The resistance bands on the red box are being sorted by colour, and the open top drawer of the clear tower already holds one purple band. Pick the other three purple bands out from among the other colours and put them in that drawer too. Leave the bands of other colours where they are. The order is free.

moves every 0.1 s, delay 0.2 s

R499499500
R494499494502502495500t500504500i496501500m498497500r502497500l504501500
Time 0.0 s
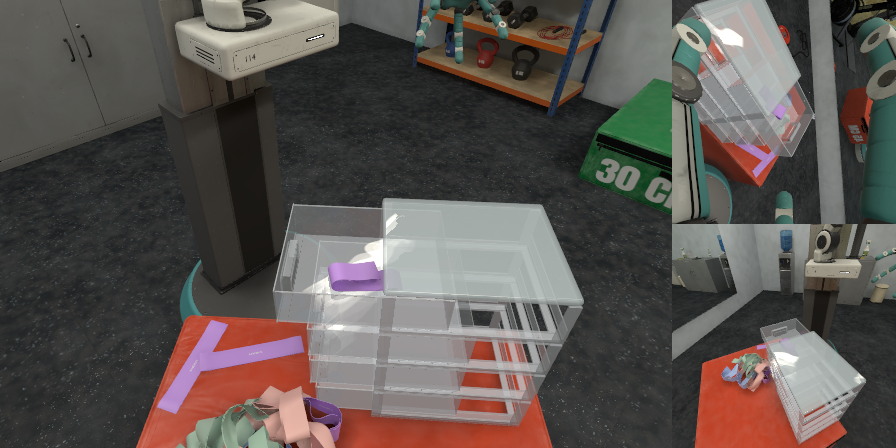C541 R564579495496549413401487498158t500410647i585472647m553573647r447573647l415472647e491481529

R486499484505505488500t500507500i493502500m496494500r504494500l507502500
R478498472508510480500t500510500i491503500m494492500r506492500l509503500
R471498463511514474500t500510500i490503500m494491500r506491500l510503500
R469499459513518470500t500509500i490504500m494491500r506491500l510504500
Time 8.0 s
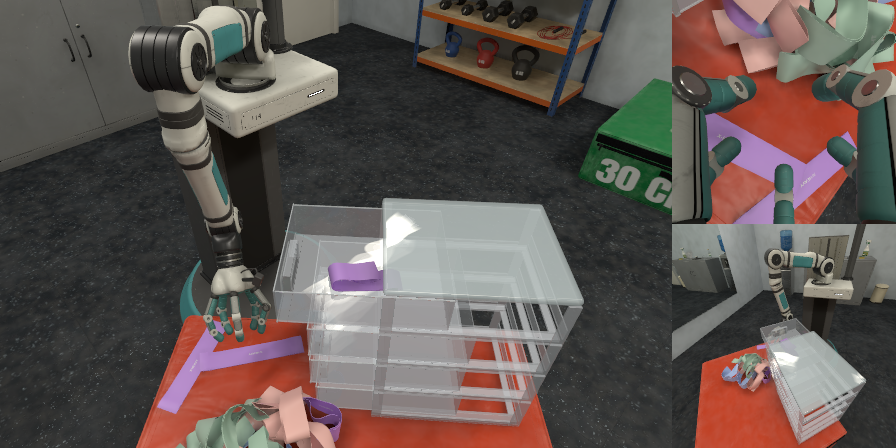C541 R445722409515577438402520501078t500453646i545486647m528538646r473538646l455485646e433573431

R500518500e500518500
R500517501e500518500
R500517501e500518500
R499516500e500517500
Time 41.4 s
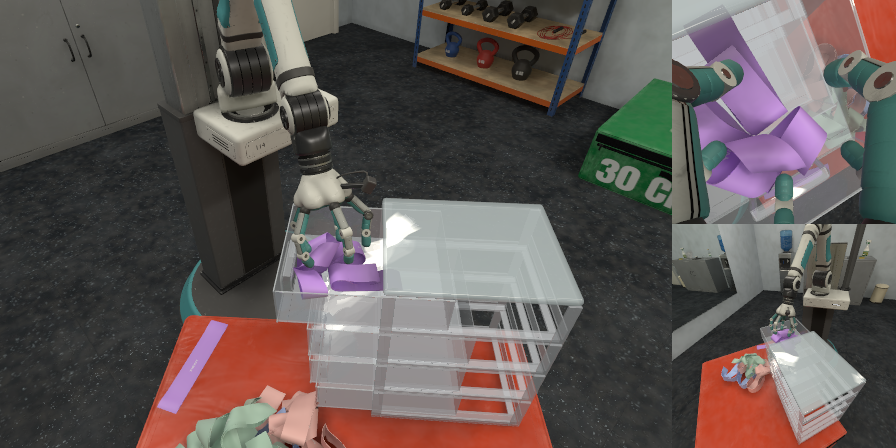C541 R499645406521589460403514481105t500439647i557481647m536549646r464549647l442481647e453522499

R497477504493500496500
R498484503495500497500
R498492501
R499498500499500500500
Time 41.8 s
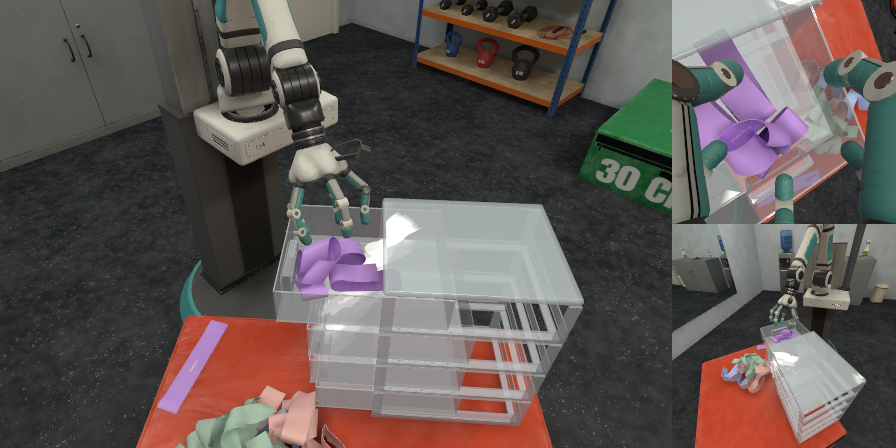C541 R498637408525585453404517479105t500439647i557481647m536549646r464549647l442481647e448520509

hold
hold
R488498499499503500500
R474497498499506499500
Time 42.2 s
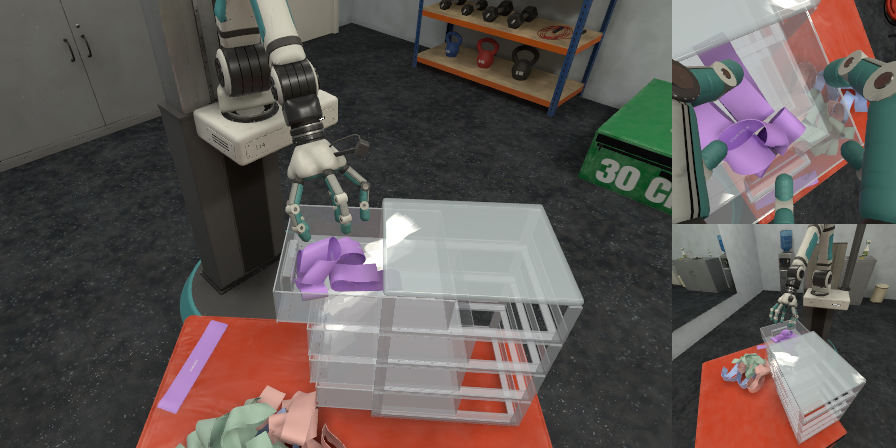C541 R497636407525584452404517480105t500439647i557481647m536549646r464549647l442481647e448520510

R461495498498509499500
R453495497497511499500
R448499497497512499500
R446504496497513500500
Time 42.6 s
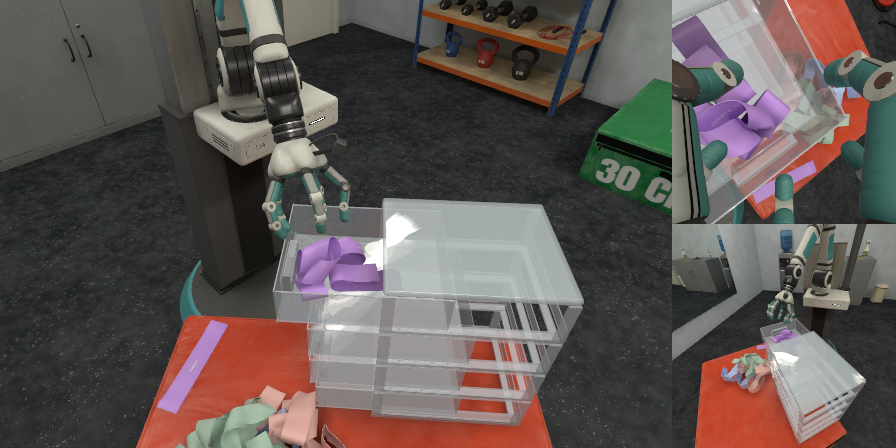C541 R480635406520582446402519492105t500439647i557481647m536549646r464549647l442481647e445520515

R446510496498513501500
R448516497498513501500
R451523497499513501500
R453530497500512502500
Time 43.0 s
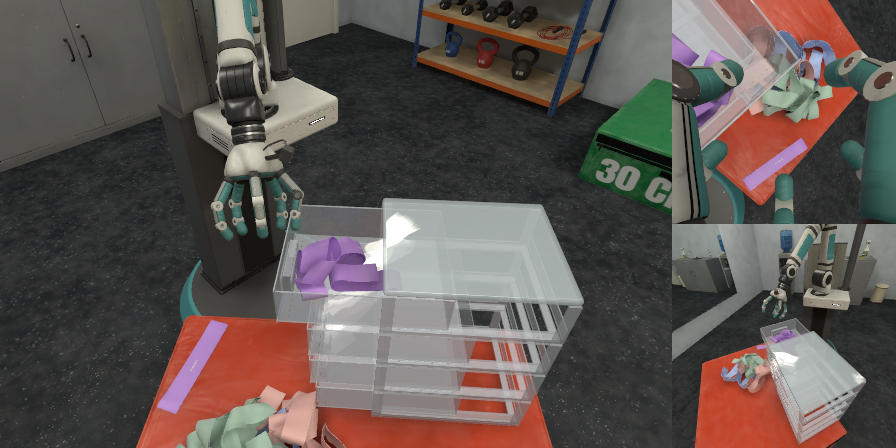C541 R461638404510580441402519508105t500439647i557481647m536549646r464549647l442481647e444520516

R458537497501511502500
R462542498501509502500
R467545499501508502500
R471548500502507502500
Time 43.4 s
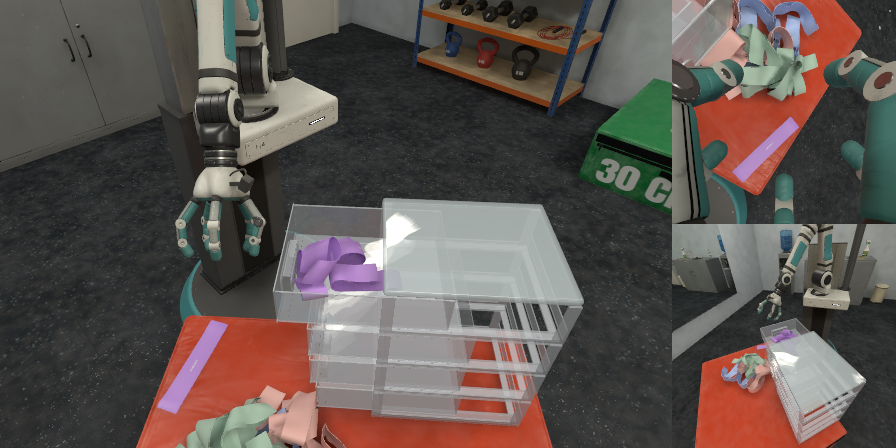C541 R442655403498581441404516525105t500439647i557481647m536549646r464549647l442481647e444521501

R475549500502506501500
R477549500501505501500
R478548500500505501500
R479549500500506501500
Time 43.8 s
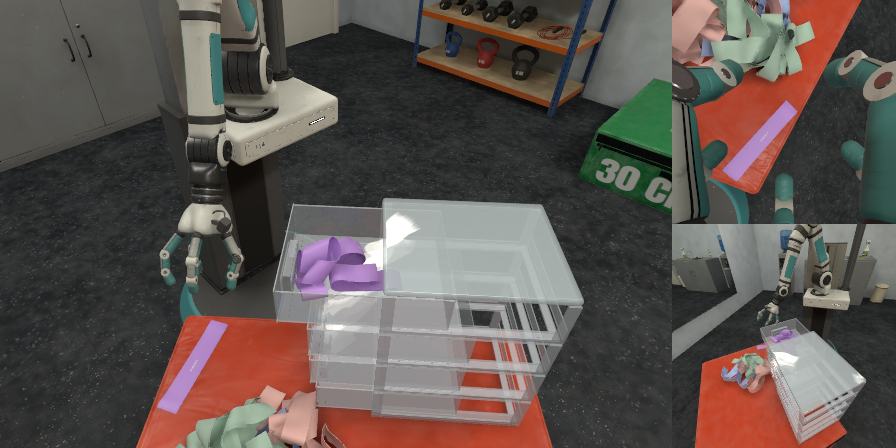C541 R432673402493582444407514533105t500439647i557481647m536549646r464549647l442481647e441529478

R479549500499506500500
R479548501499505500500
R478548501498505500500
R478548500497506499500
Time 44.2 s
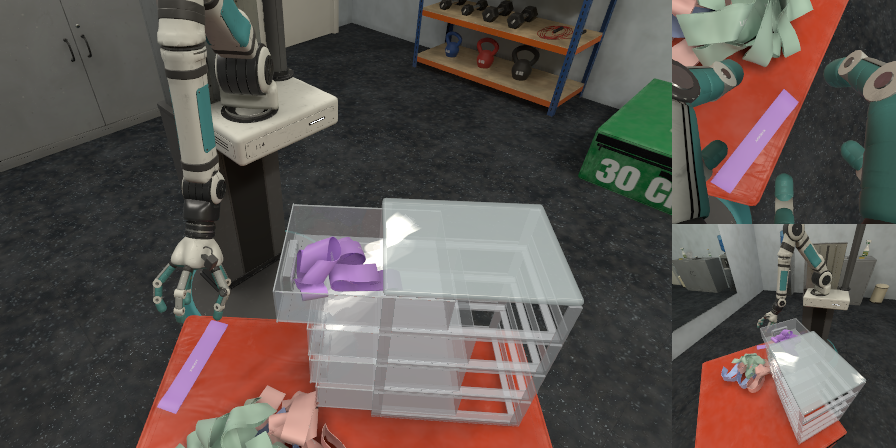C541 R423695402488582444409514540105t500439647i557481647m536549646r464549647l442481647e434544457

R479548501496506499500
R480548501495505499500
R483546501495505500500
R486544501496504500500
